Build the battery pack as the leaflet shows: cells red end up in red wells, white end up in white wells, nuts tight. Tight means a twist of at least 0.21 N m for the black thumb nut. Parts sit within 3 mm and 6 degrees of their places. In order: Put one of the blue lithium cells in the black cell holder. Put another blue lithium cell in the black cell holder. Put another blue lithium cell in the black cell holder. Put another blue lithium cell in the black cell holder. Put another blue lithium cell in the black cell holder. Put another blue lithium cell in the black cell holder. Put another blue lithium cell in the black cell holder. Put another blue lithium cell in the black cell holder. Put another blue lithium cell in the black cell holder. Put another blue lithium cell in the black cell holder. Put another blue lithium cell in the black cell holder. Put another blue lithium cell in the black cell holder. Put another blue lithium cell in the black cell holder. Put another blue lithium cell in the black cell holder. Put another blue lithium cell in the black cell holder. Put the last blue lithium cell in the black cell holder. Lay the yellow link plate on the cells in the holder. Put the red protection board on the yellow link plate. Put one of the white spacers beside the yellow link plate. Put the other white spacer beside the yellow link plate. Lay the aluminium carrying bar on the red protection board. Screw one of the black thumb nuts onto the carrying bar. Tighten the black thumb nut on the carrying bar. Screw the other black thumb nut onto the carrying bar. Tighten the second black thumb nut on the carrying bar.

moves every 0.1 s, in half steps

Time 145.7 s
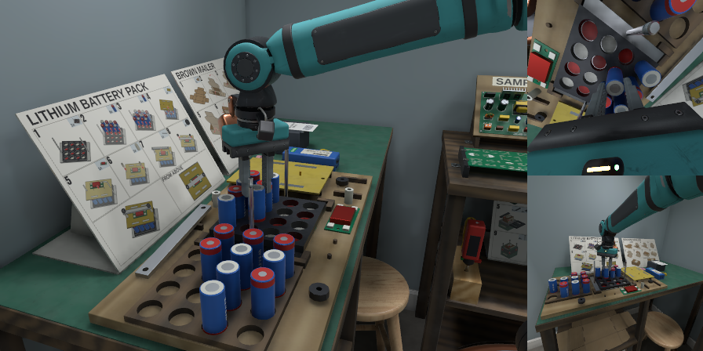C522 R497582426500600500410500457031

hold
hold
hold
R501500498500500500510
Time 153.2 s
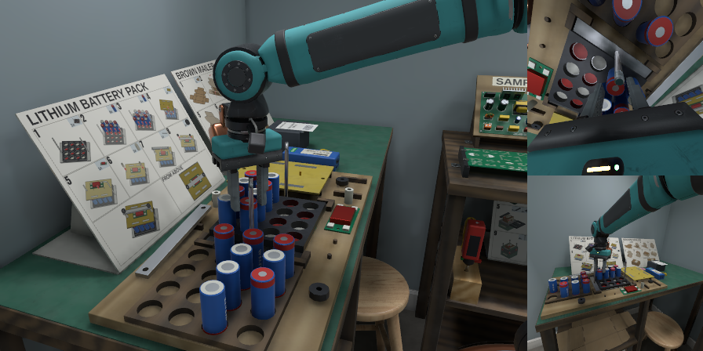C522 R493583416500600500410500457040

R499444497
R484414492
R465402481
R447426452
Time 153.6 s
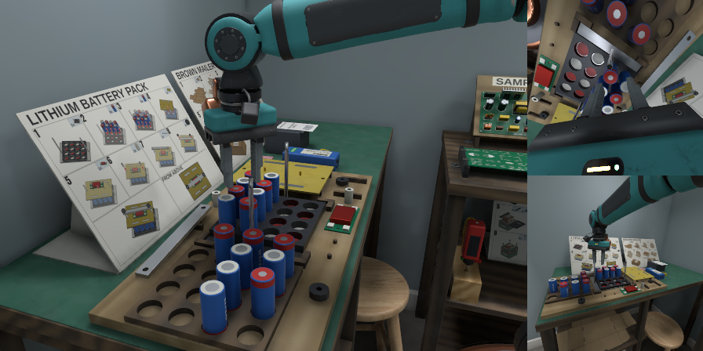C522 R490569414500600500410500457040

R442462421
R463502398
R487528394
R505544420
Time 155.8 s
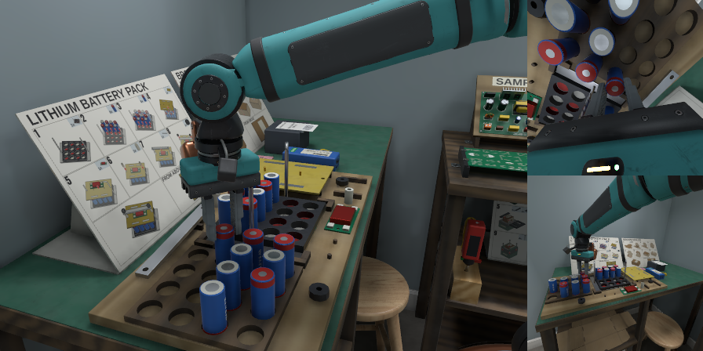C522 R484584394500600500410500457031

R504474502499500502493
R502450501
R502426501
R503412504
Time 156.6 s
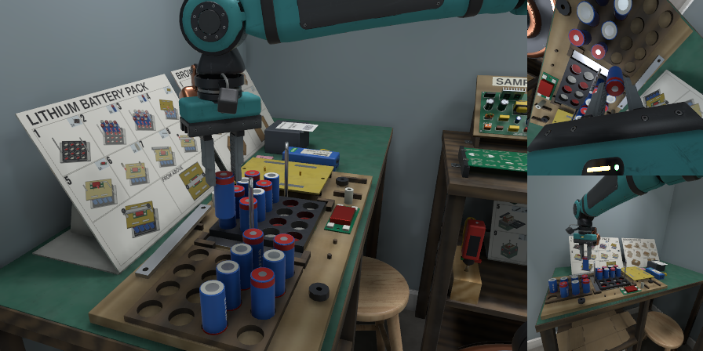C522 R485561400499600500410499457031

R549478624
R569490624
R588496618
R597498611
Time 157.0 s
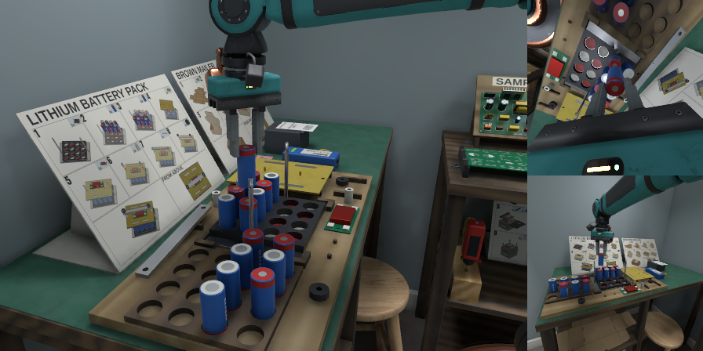C522 R493559418500600499410499457031

R599508608
R594520601
R576552581
R556578558
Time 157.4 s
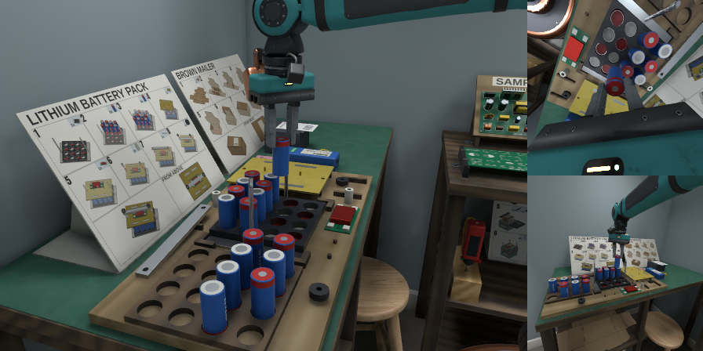C522 R510562438499600499410499457031

R534588532
R517580515
R507550503
hold
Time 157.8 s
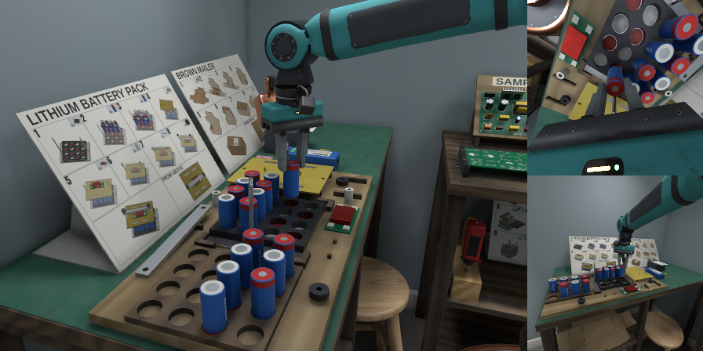C522 R514575442500600500410500457031

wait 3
R503498499
hold
R501498498
R501498498
hold
hold
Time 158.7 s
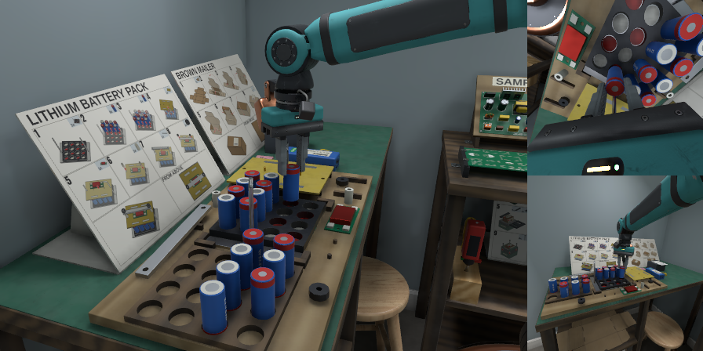C522 R514577442500600500410500457031

hold
R501510498
R501522498
R501532498
R503530499
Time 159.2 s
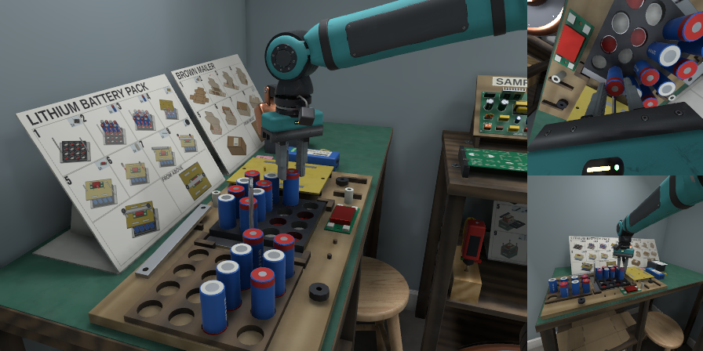C522 R514580442500600500410500457031

R503520499
hold
hold
hold
R500500500500500500510
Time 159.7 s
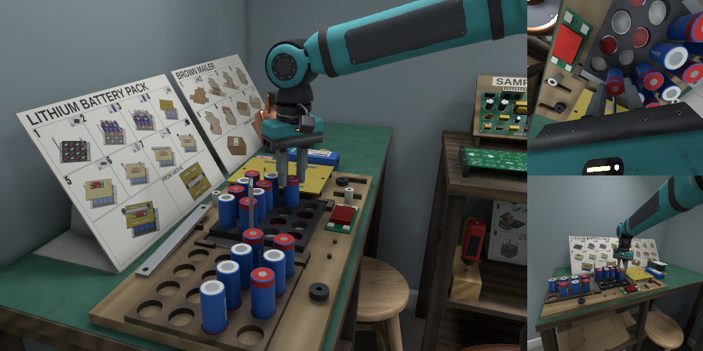C522 R514583442500600500410500457031

R500500500500500500509
hold
R503498499
R503482495
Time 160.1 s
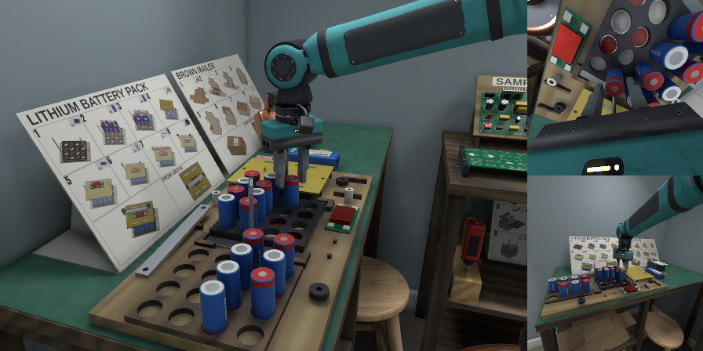C522 R514583442500600500410500457040

R501458489
R496448462
R491458422
R484478386
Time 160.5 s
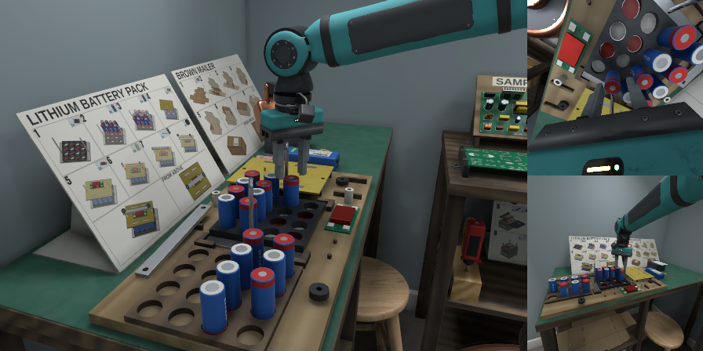C522 R513577436500600500410500457040

R481490364
R479496359
R480500357
R480500357
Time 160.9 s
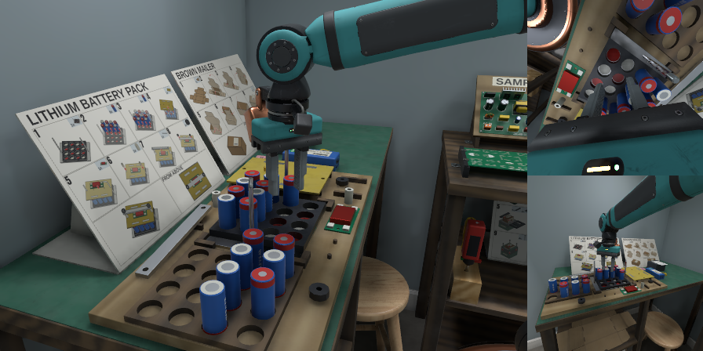C522 R510576414500600500410500457040

R481500355
R480498357
R480498357
R480498371
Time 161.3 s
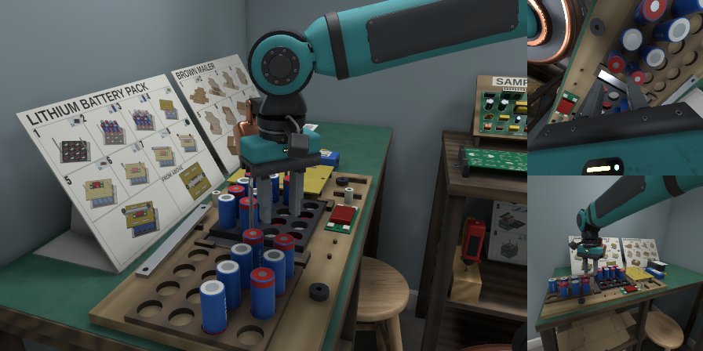C522 R506576392500600501410500457040

R485498393
R491500427
R496500458
hold
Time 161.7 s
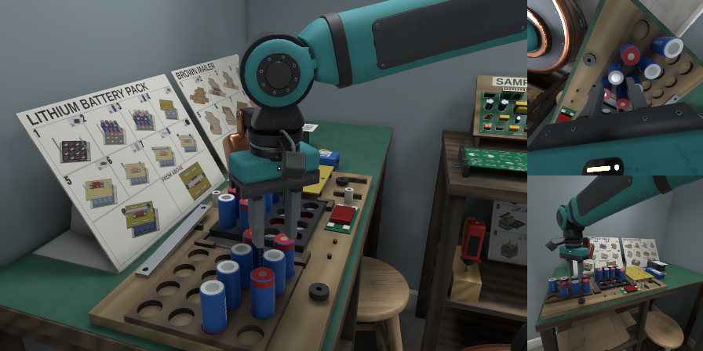C522 R504576375500600500410500457040

hold
hold
R502496501500500500500
R504500502
R503516504
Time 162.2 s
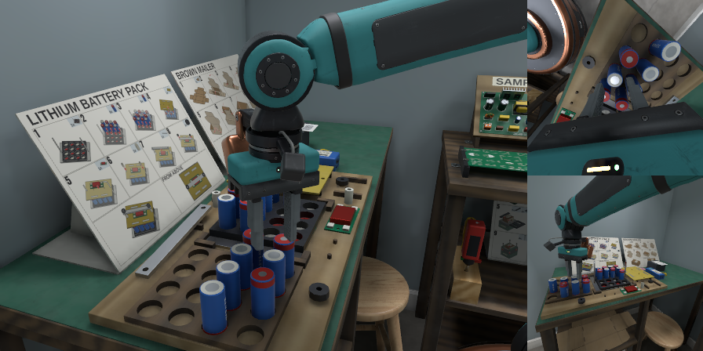C522 R504576374500600500410500457040

R503534504
R501544503
R502542501
R502526501
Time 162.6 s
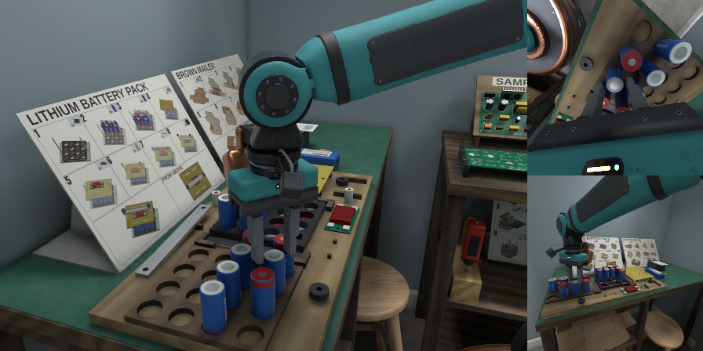C522 R503583375500600500410500457040

hold
hold
R503498499500500500484
hold
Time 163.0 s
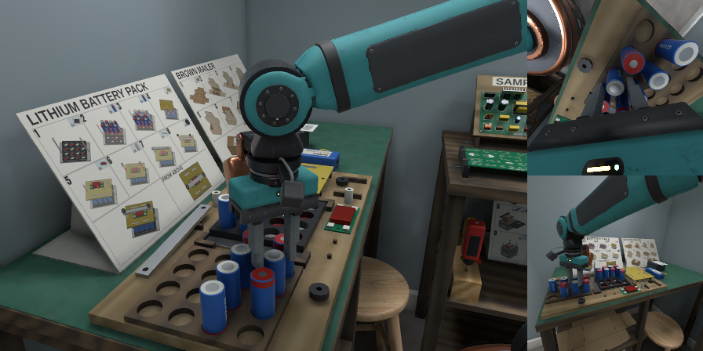C522 R504584375500600500410500457034

hold
R502498501
R502494501
R502476501500500500493
R502452501500500500504
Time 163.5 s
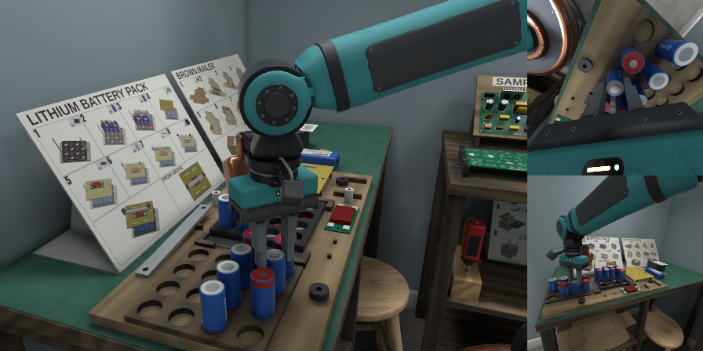C522 R504584375500600500410500457031

R503432499
R504420502
R504406515
R505396536
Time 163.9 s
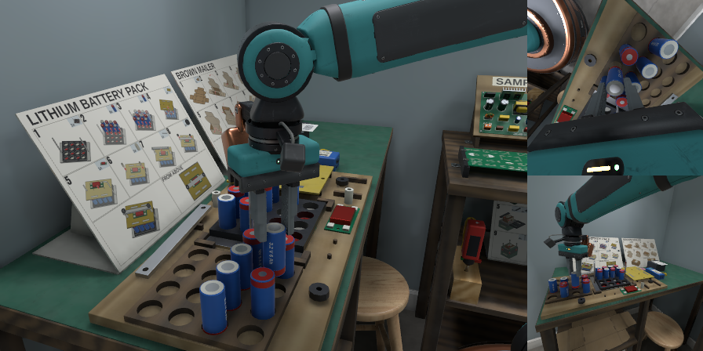C522 R504571375500600500410500457031

R510410567
R513436597
R516466619
R518484629
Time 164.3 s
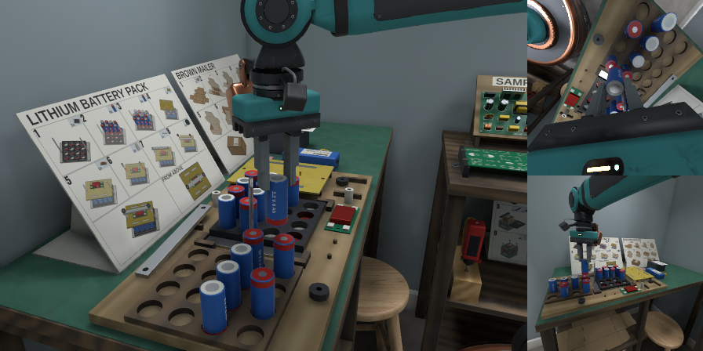C522 R505559389500600500410500457031

R519494631
R519496631
R519498631
R517500630
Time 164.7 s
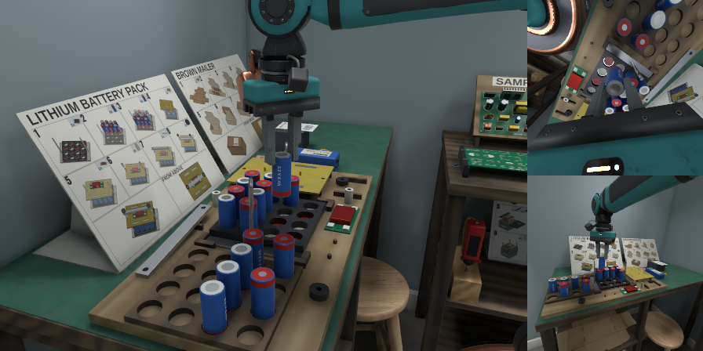C522 R508559411500600499410500457031

R517512626502500501500
R515528612
R512558577
R507580541
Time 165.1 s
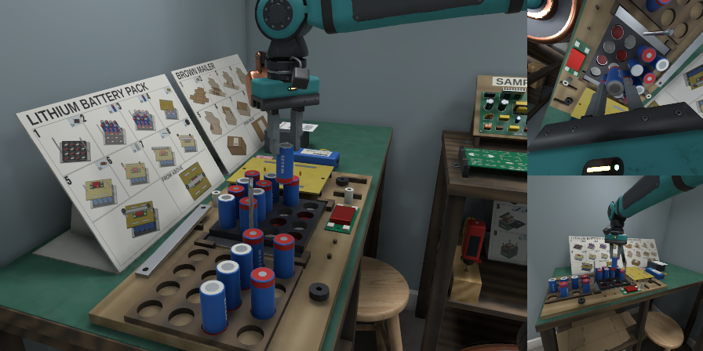C522 R510561429500600499410500457031

R504584515
R503572504
R503544499
hold
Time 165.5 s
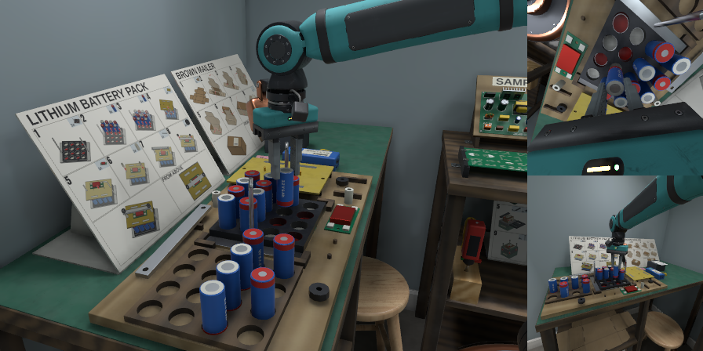C522 R510575432500600500410500457031

R501504498
hold
hold
hold
R502510501
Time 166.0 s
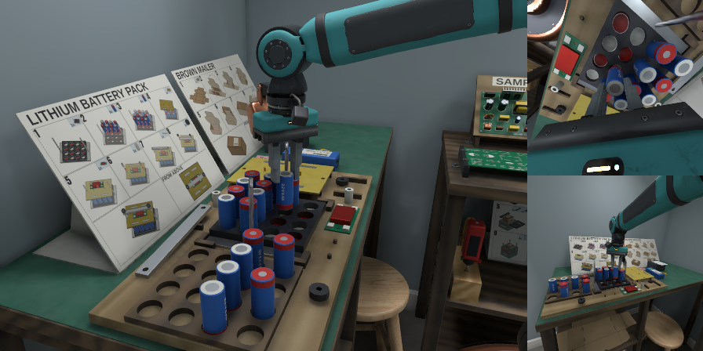C522 R510577432500600500410500457031

R502522501
R502532501
R501532498
R503522499
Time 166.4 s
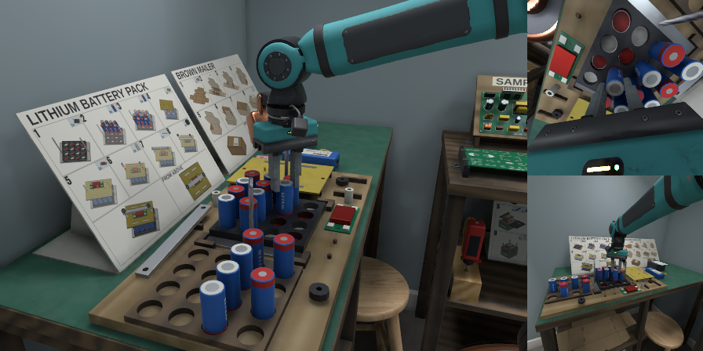C522 R510581432500600500410500457031

hold
R503500499
hold
hold
R501500498500500500510
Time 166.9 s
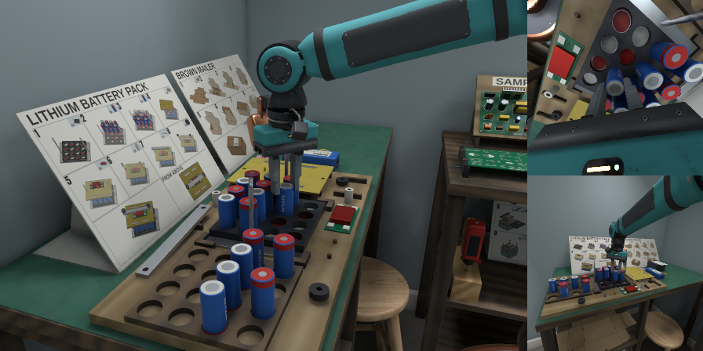C522 R510583432500600500410500457031

R501500498500500500509
hold
R502498501
R503484499
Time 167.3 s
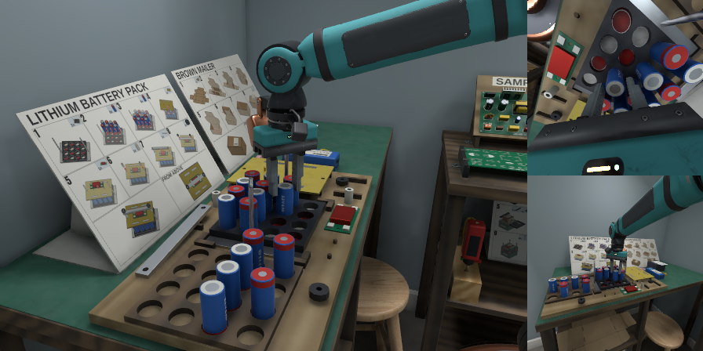C522 R510583432500600500410500457040

R502462496
R500452473
R499458437
R496474403
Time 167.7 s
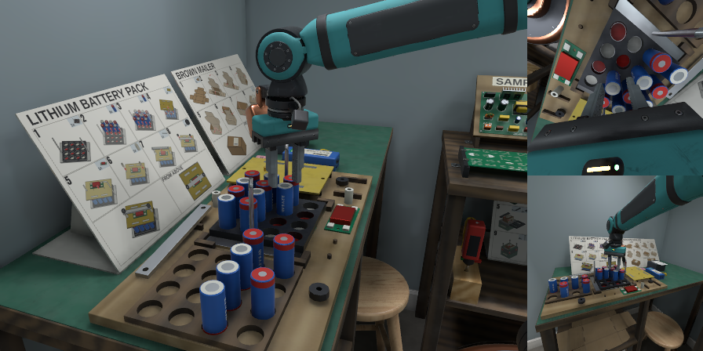C522 R510577426500600500410500457040

R495486382
R488494377
R480500375
R470500379
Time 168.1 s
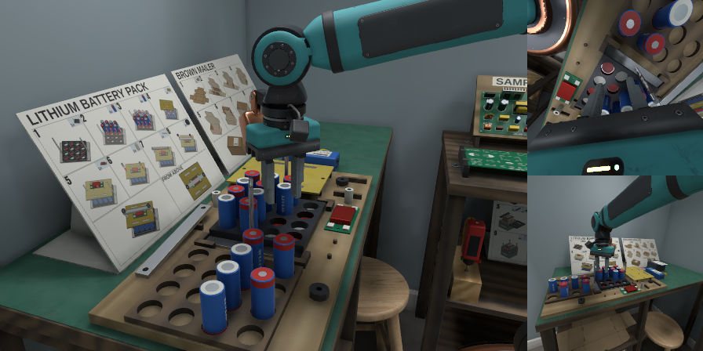C522 R508576408500600501410501457040

R457500382
R445498389
R436500394
R438498408
